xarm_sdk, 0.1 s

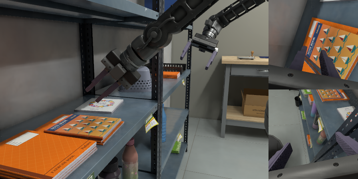R 452 -240 187, 28 68 -67, 94 -6 34, 110. L 700 237 127, 75 2 -66, -65 -17 -75, 34. Camera 342 850 291, 34 -92 -21, -94 -35 -1
right.set_servo_cartesian([452.1, -239.9, 186.8, 153.3, -41.0, 104.8])
right.set_gripper_position(850)
left.set_servo_cartesian([699.6, 237.4, 127.0, -131.4, -6.3, -82.7])
left.set_gripper_position(259)

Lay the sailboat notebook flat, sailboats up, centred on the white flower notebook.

right.set_servo_cartesian([452.2, -239.8, 186.8, 153.3, -41.0, 104.9])
left.set_servo_cartesian([716.2, 238.2, 117.0, -130.8, -1.0, -86.2])
